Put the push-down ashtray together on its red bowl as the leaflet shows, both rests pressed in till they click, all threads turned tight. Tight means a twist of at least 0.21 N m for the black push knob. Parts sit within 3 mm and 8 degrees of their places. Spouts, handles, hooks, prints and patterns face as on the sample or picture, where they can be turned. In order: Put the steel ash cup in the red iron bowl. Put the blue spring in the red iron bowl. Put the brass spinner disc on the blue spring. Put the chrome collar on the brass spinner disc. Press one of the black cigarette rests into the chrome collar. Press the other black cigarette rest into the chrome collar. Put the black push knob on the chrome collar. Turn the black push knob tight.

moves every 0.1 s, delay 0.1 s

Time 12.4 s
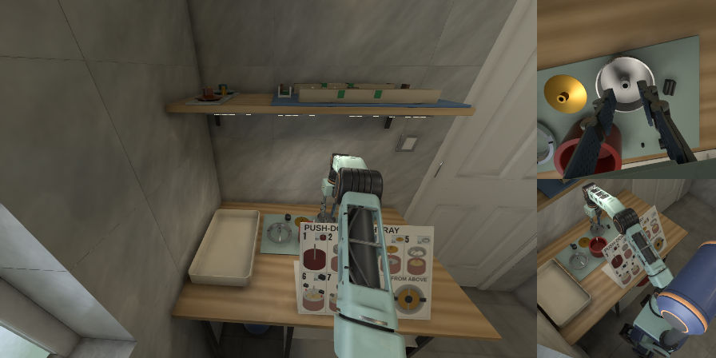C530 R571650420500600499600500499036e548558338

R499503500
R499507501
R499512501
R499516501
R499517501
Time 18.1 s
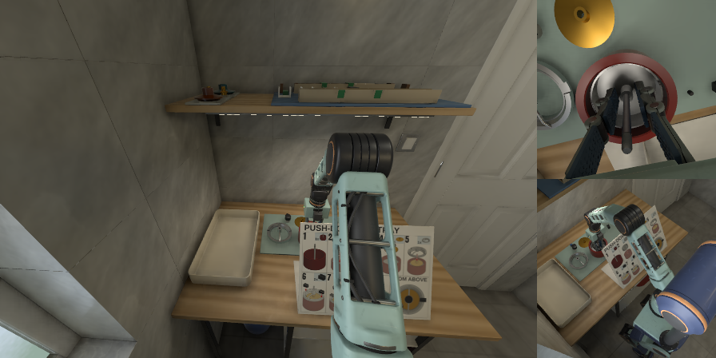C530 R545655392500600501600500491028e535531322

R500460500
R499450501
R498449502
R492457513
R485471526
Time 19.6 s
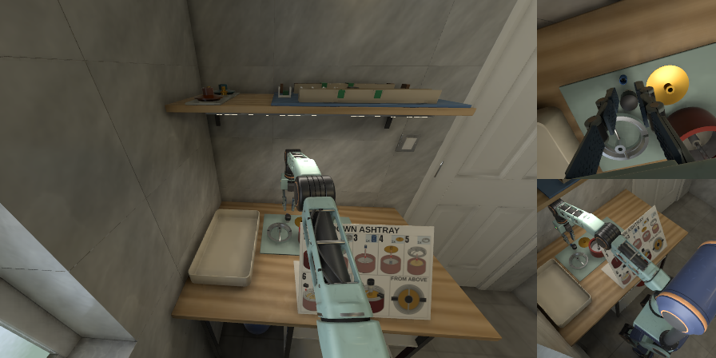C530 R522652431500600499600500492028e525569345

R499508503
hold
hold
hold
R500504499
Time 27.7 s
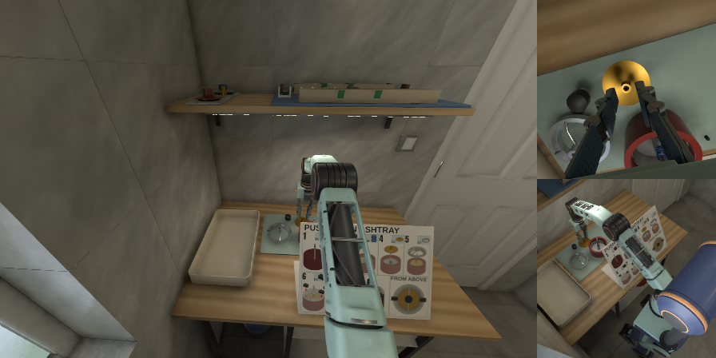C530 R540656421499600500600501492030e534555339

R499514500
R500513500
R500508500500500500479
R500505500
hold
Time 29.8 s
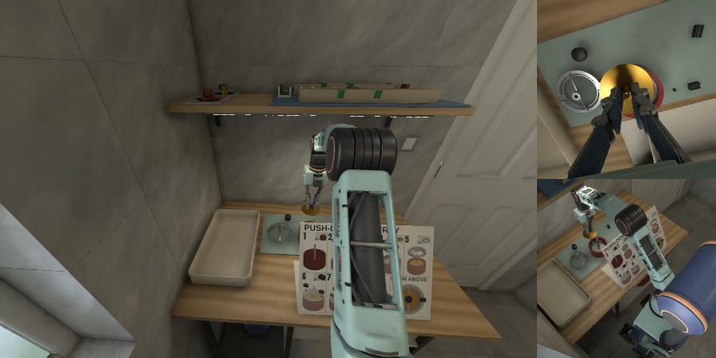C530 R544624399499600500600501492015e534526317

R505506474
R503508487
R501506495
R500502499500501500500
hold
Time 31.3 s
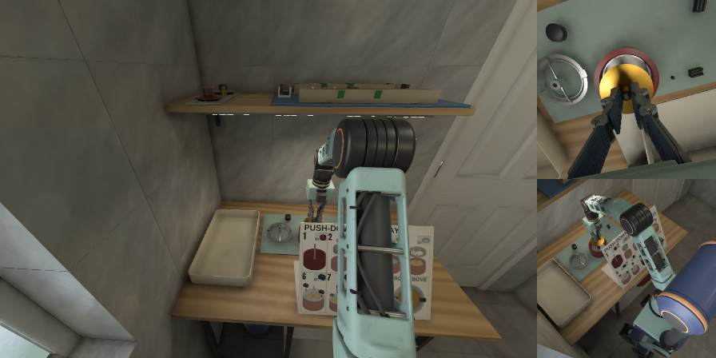C530 R545638392499600500600501491015e534525316

R500522500
R500517500
R500512500
R500508500
R500506499500500500520
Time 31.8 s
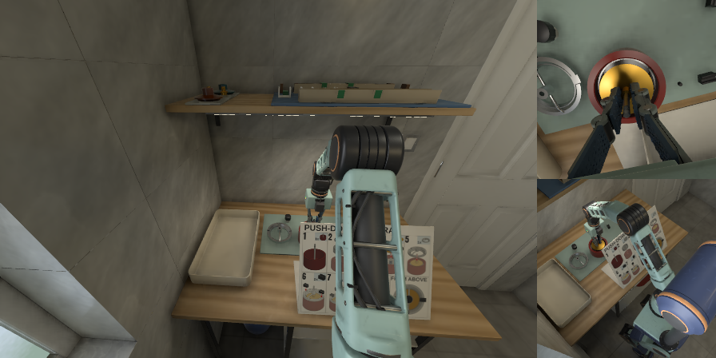C530 R545646392499600500600501491015e535528319

R500503500
hold
hold
hold
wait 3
R500495500
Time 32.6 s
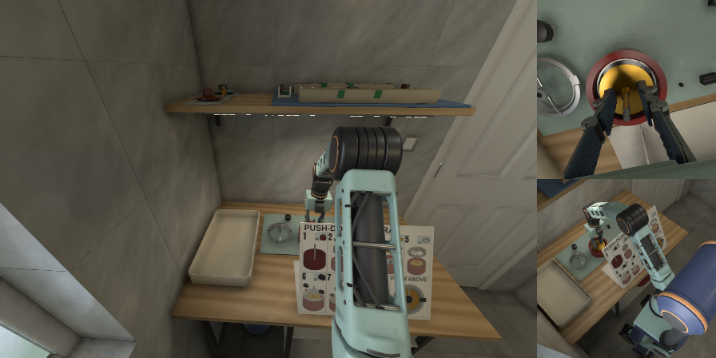C530 R545647392499600500600501491035e535529319

R500488500
R500477500
R499467500
R494460502500499500500
R486461503
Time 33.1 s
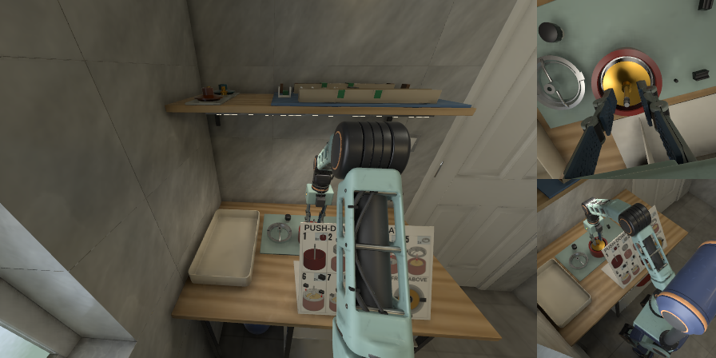C530 R545635392499600500600501491035e534524314

R473478507500499500500
R461497511500498500500
R458515511
R461524510500499500500
R463528510
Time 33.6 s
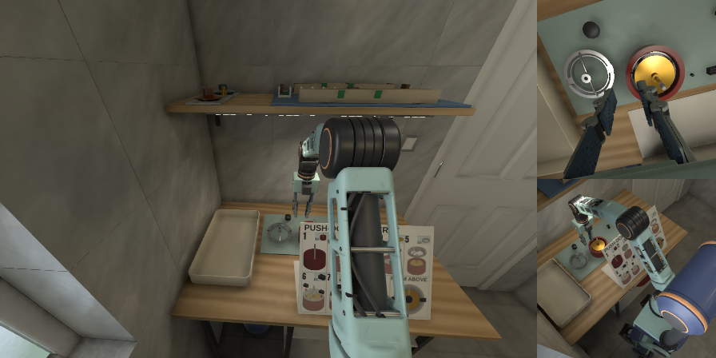C530 R529629396500600500600500494035e528525315

R464530510500499501500
R469529508500498500500
R475526507
R483519504
R492513502
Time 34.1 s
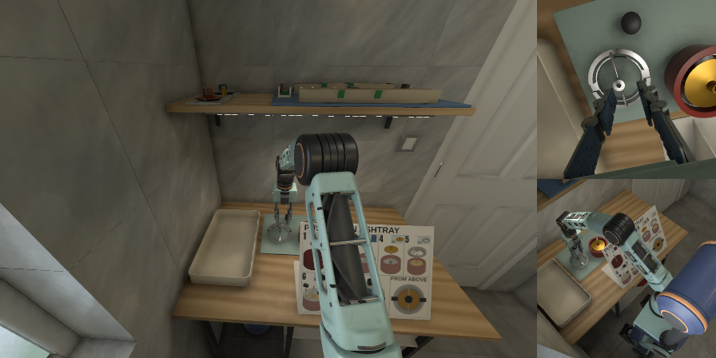C530 R510646401500600499600500496035e519534325

R498506501
hold
R500500500
hold
hold
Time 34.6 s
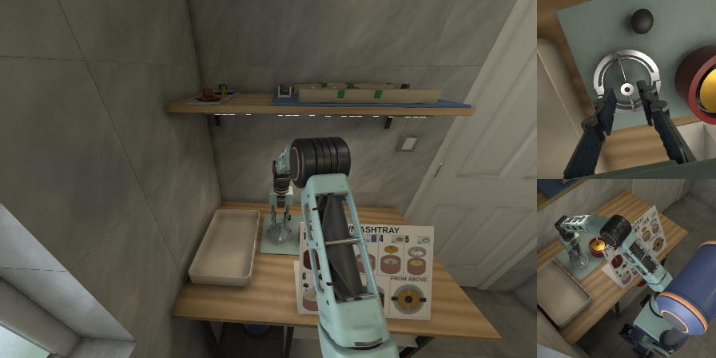C530 R509648401500600500600500496035e519535326

R500504500
R500509499
R500514499
R500517499
R500516499
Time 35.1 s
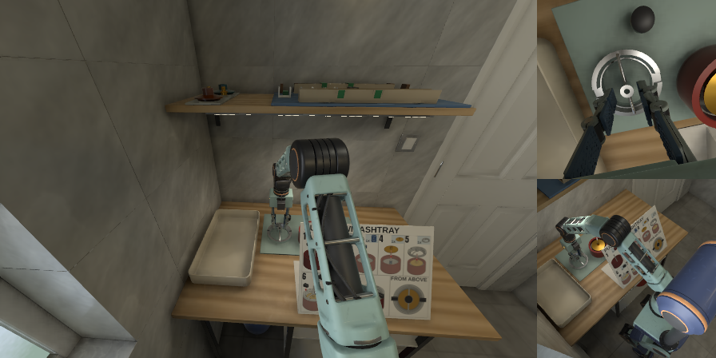C530 R509652401500600500600500496035e519536327

R500512499500500501476
R500506500
hold
R500501500
hold
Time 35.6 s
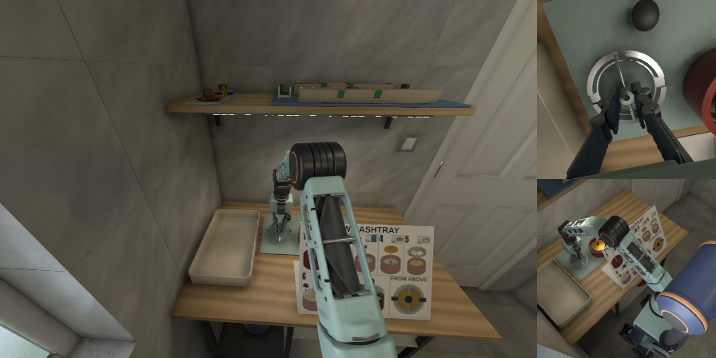C530 R509657401499600500600501496020e519538329

hold
hold
hold
R500494500
R501486500
R502472500
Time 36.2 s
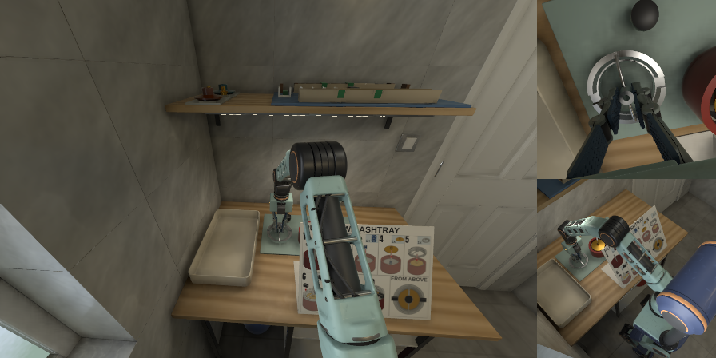C530 R509655401499600500600501496020e519537327

R504461499
R510454497500501500500
R516453496
R523454495500501500500
R529458493
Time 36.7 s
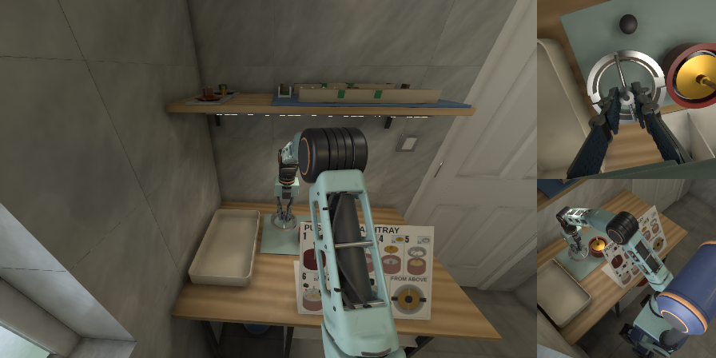C530 R516631399499600501600501495020e523527318

R536467491499501499500
R541476490499502499500
R545487489
R544498489
R535510491500501500500
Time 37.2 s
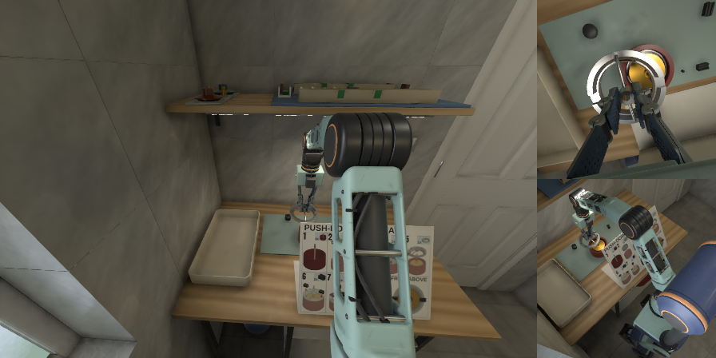C530 R538620393499600500600501493020e531521311

R524517494
R512518497
R504514499
R500508500
hold
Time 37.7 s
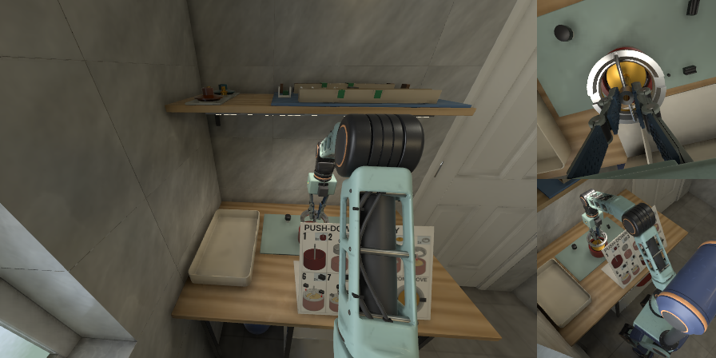C530 R545628392499600500600501492020e534522312

hold
hold
R500501500
R500503500500500501500
R500505500
R501507500
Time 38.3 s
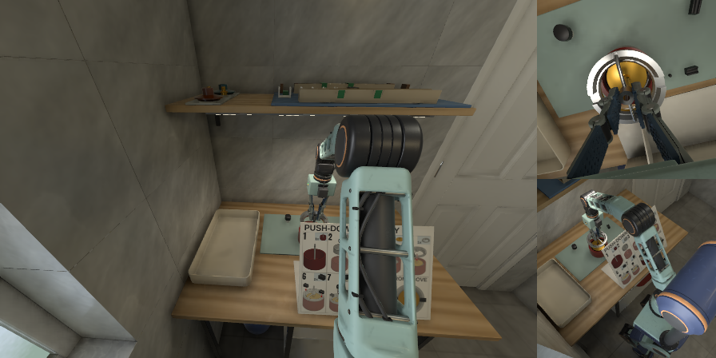C530 R545629392498600500600502492020e534523313

R500510500
R500514499
R500518499
R500521500
R500519500
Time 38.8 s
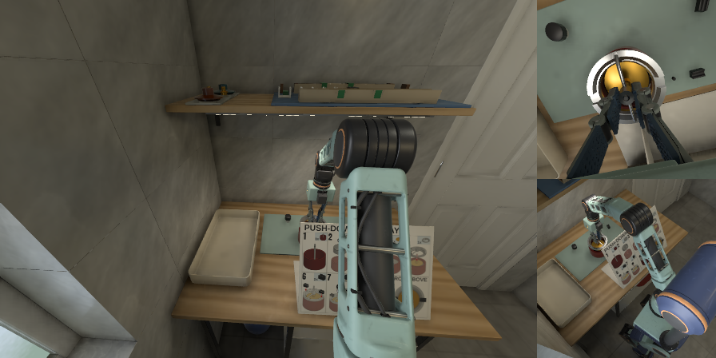C530 R545638392498600500600502492020e535525316

R500513500
R500508500
R500506500500500500510
R500503500
hold
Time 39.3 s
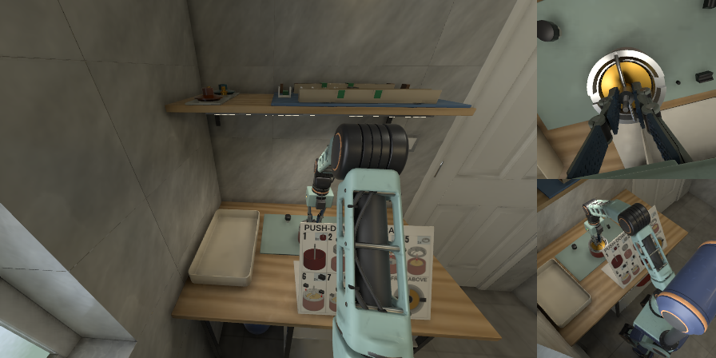C530 R545643392498600500600502492028e535527318

hold
hold
hold
R500494500
R500485500
R501472500500502500500
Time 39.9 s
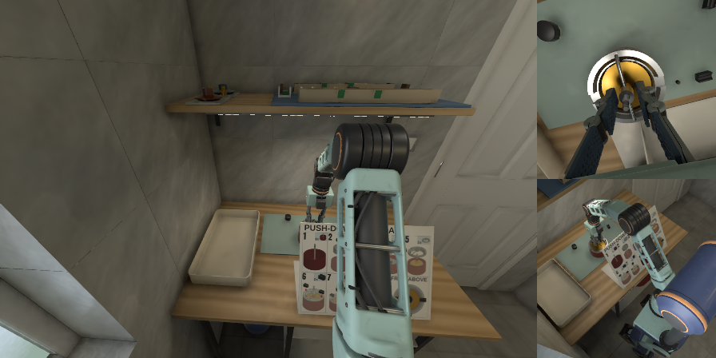C530 R545640392498600500600502492030e535526316

R505464502500503500500
R518469508500505500500
R533482515500507500500
R541502519499507500500
R541520519499507500500
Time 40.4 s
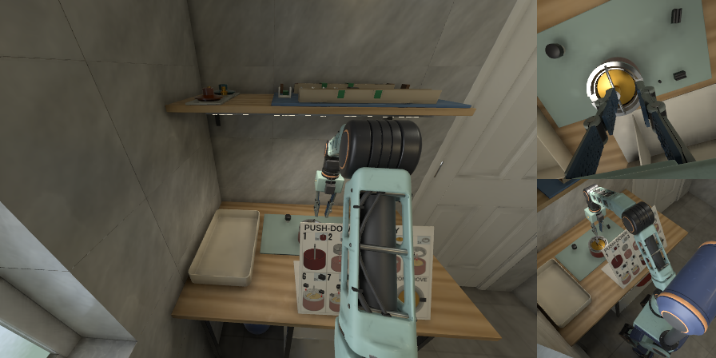C530 R555627396499600501599502483030e537525315

R540529518500507499500
R540531518501507499500
R538531518501507500500
R537531517500507499500
R536532516500507499500
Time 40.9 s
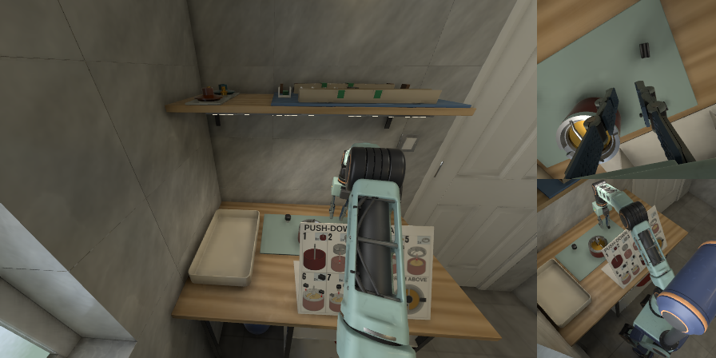C530 R579645407499600499595501469030e550545331

R531529514501506499500
R520521509
R509514505501501500500
R503508502
R501502501
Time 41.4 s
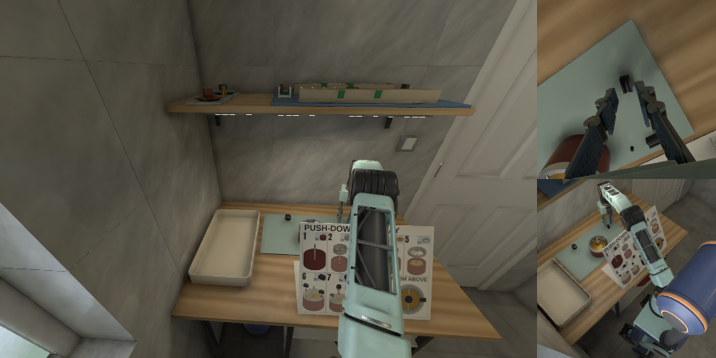C530 R589655411499600499593501463030e556557336

hold
hold
R500503500
R500506501
R500510502
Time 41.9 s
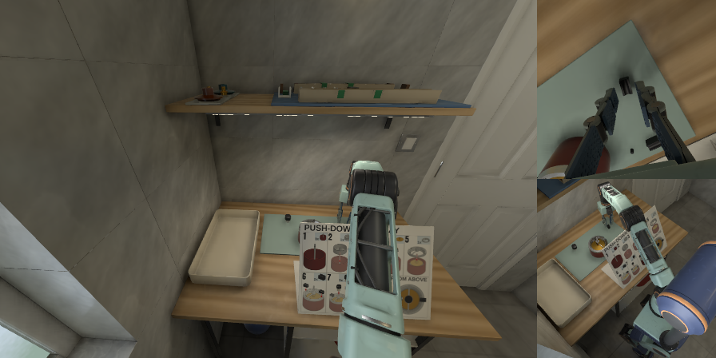C530 R589656412499600500593501463030e556557336

R500513502
R500511501
R500507501500500499470
R500504500
hold
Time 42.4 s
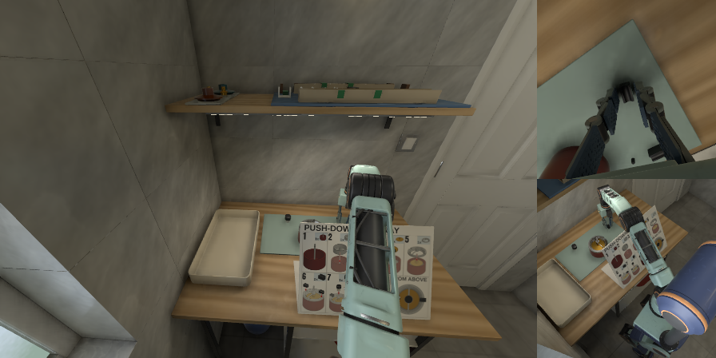C530 R589661412500600500593500463016e556561337

hold
R500495500500499500500
R499489499500496500500
R497486498500489500500
R495485496500484501500
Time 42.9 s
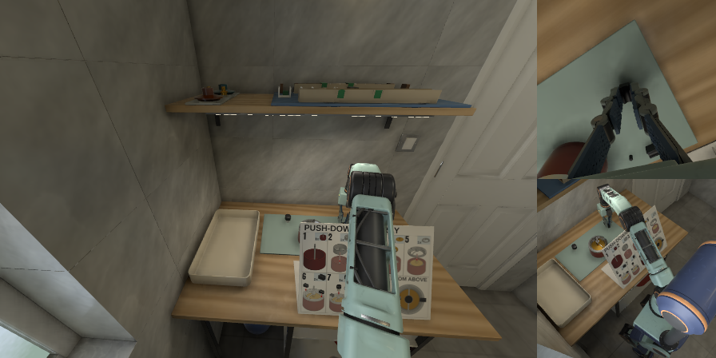C530 R588658412500600500596500471015e555558336

R493485495500482501500
R492486494500481500500
R491487494500481500500
R491487494500481500500
R491488493499482500500
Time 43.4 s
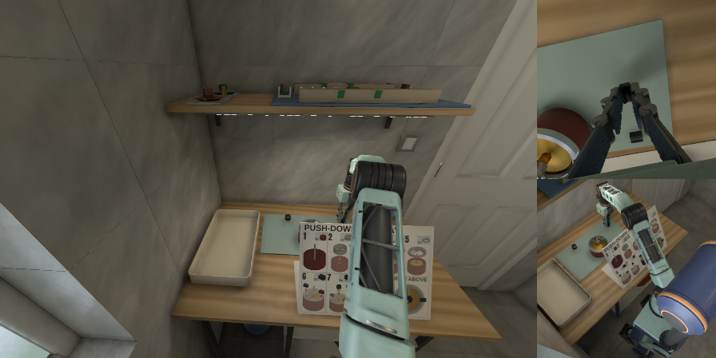C530 R584650409500600500600500507015e555549332

R490489493499482500500
R490489493500481500500
R490489492500481501500
R490490492500482501500
R490490493499482500500
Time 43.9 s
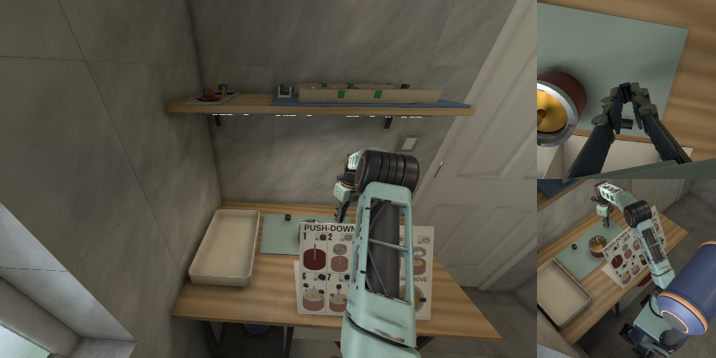C530 R578644405499600500591501541015e554542327

R489489493499482500500
R489489492500481500500
R489489492500481500500
R489490492500481500500
R488491492500481501500
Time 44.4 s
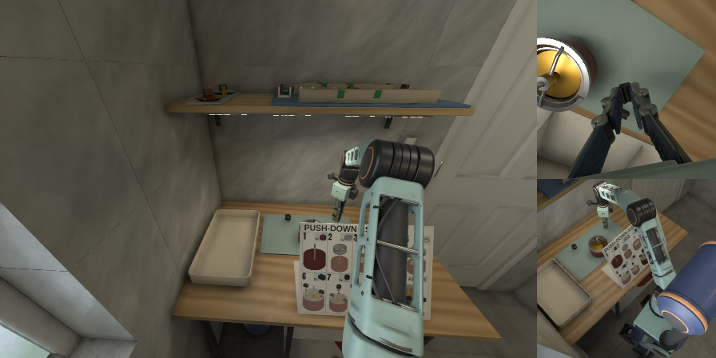C530 R572638401500600500571500570015e552535322

R488492491499482501500
R488493491499482500500
R488495492500482500500
R487496491500481500500
R487497490500481500500
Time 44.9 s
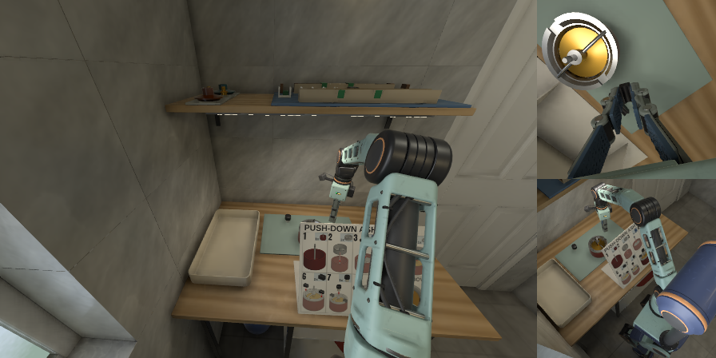C530 R565635396499600500542501591015e551530317

R486498490500481500500
R486499490500482501500
R489502492500484501500
R491503494500486500500
R495502496500492500500
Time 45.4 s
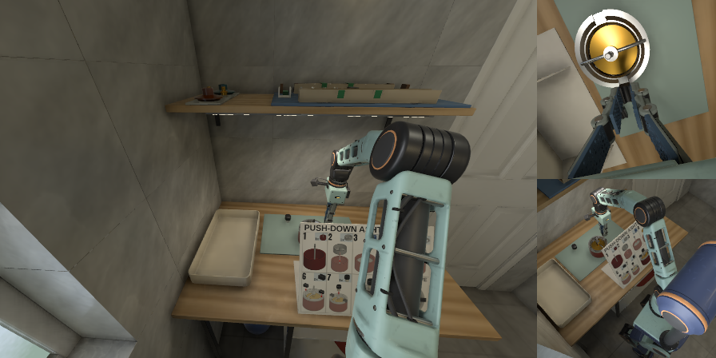C530 R559635391499600500511500599015e551526312

hold
hold
hold
R500502501
R500505501
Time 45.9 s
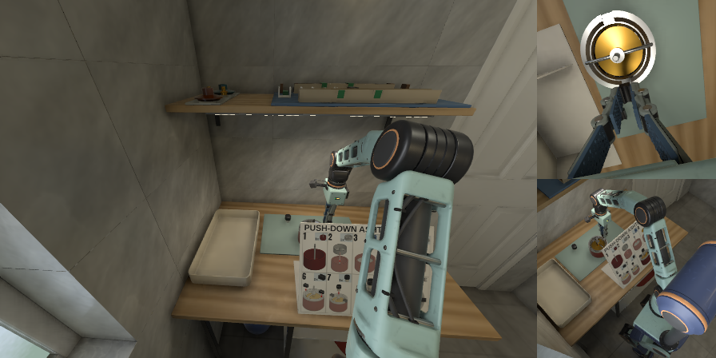C530 R558635391499600500509500600015e551526312

R500509500
R500512500
R500511500
R500510500
R500508500
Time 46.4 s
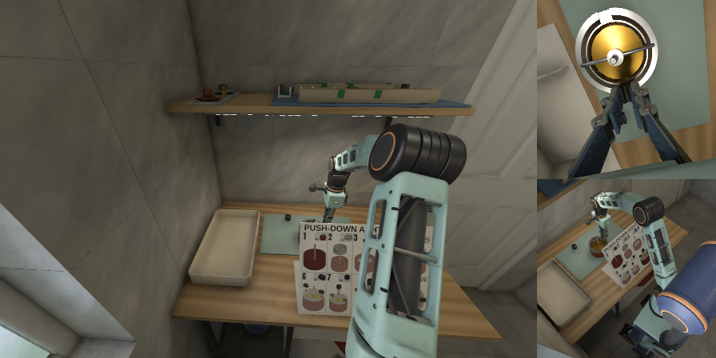C530 R558640391499600500509500600015e551528314

R500506500
R500505500
R500505500
R500505500
R500506500
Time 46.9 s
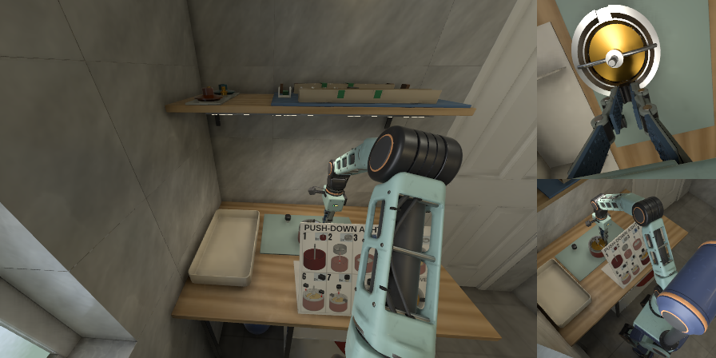C530 R558643391499600500509500600015e552529316

R500509500
R500512500
R500514500
R500516500499499500500
hold
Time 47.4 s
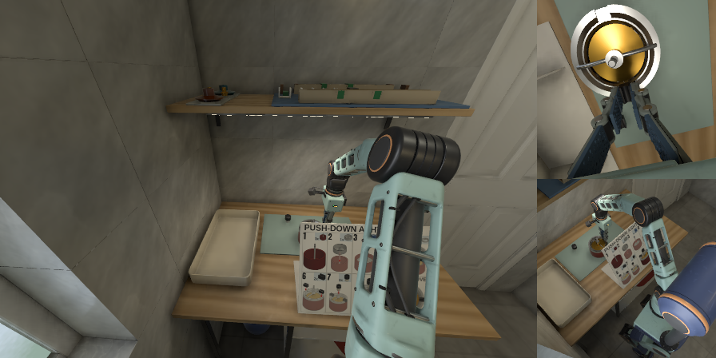C530 R559644392500600501508499600015e552529317

hold
R500510500
R500505500
R500502500
R500500501499499500515
hold
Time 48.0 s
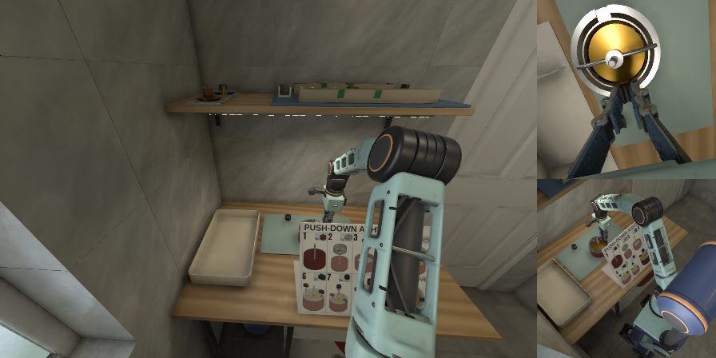C530 R558643391499600500508500600016e552529316

hold
R500500500
hold
hold
R501494499
R504487498
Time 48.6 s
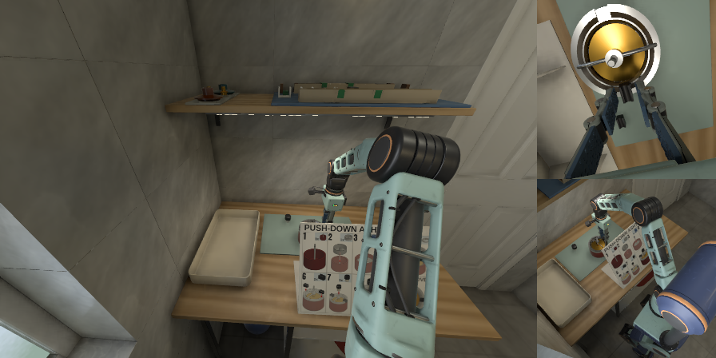C530 R559643391499600499507501600030e552529315

R517484492
R530488485
R538504480
R539521480
R532533484500499500500
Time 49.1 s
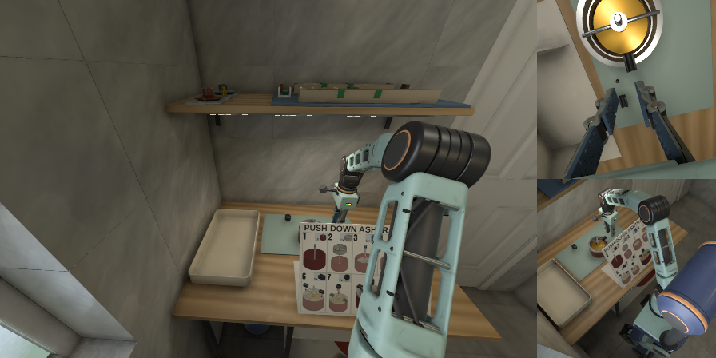C530 R572640384499600500507500600030e558527310

R524535488
R514529492500500500500
R508519496
R503508499
R500502499
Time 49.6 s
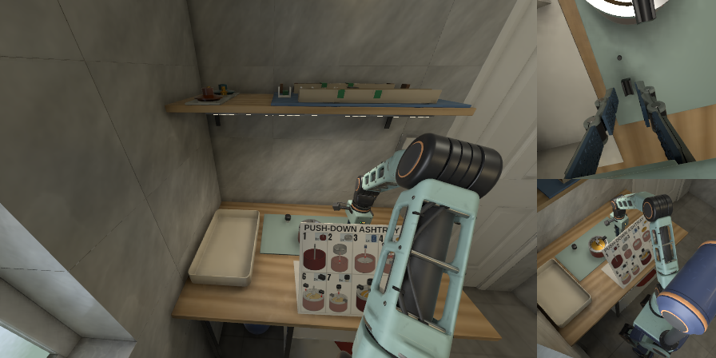C530 R582655379499600500507500600030e563532312

hold
hold
R500503501
R500506501
R501510502
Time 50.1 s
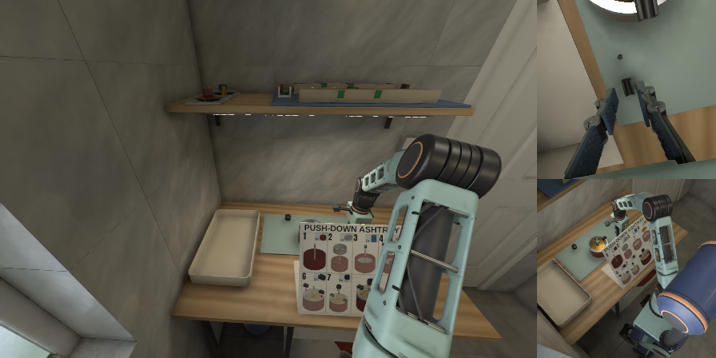C530 R582656379499600500507500600030e563532313

R501512501
R500511501
R500508500500500500470
R500504500
hold
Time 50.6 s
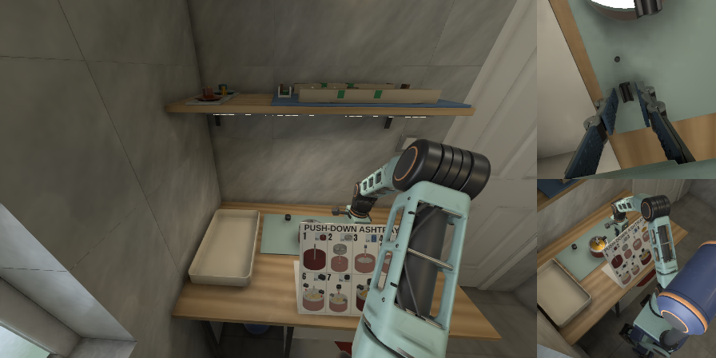C530 R582661380499600500507500600025e565535315

hold
R500500500
hold
hold
hold
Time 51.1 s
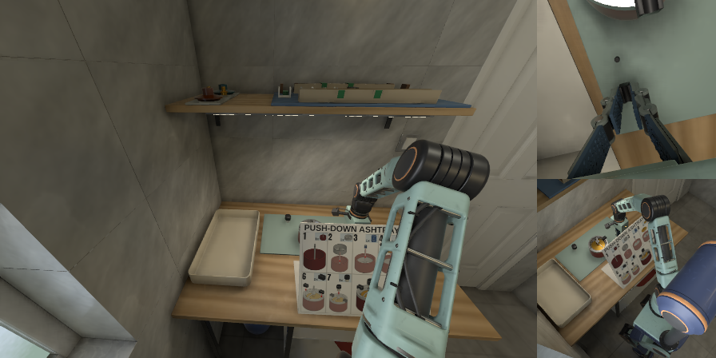C530 R582661380499600500507500600015e564535315

hold
R500494500
R499487500
R494475501
R488466503
R482459505
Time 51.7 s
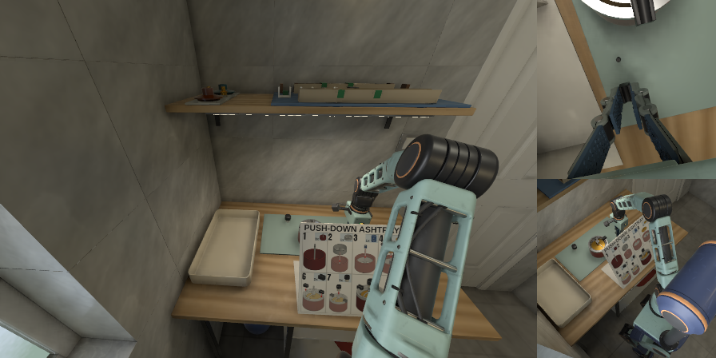C530 R579651380499600500507500600015e561530311

R478456506
R473458507
R468462509
R464468510
R459472511
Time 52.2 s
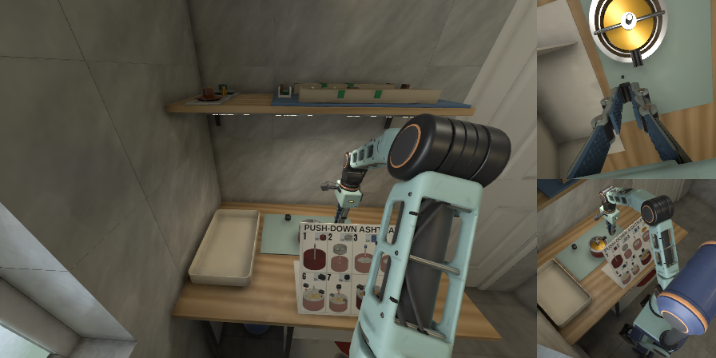C530 R563629384499600500507500600015e551522306

R456481512
R453488513
R451497513
R453505512
R464518509
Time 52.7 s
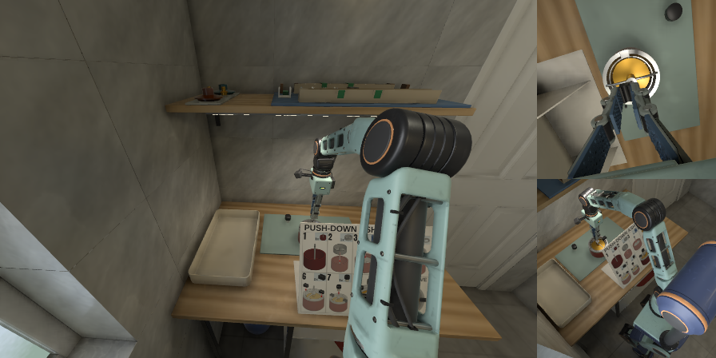C530 R540624390499600499507501600015e544521308

R478527506
R490525503
R497517501
R499508500
hold
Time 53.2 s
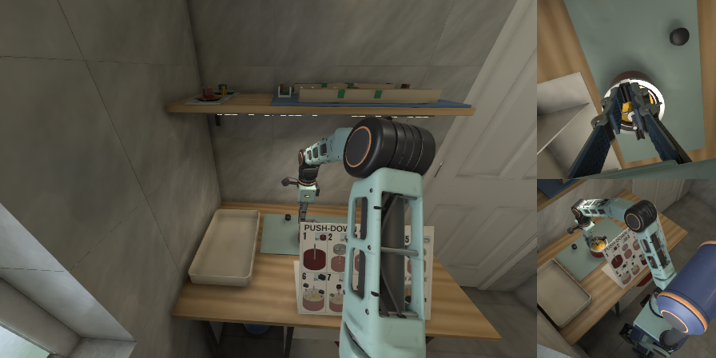C530 R532634393499600499507501600015e541525315

hold
hold
R500502500
R500505500
R500509499
R500512499
